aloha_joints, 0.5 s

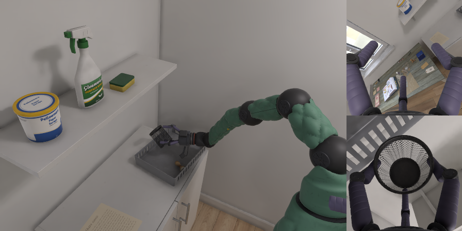R joints 79 47 53 33 122 63 -155, 359 -797 121, 87 -48 -13, 49 87 8, 91. L joints -8 -31 18 118 56 36 77, 421 69 709, 61 -73 -30, -79 -55 -28, 102. Torso joints 363. Camera 666 166 987, -28 -76 -58, -95 31 6
[-0.144, -0.540, 0.315, 2.065, 0.980, 0.633, 1.345, 1.00, 1.374, 0.819, 0.927, 0.568, 2.133, 1.106, -2.697, 0.90, 0.363]

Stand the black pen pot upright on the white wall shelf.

[-0.144, -0.540, 0.316, 2.065, 0.980, 0.633, 1.345, 1.00, 1.382, 0.323, 1.066, 0.952, 2.127, 1.027, -2.352, 0.69, 0.363]
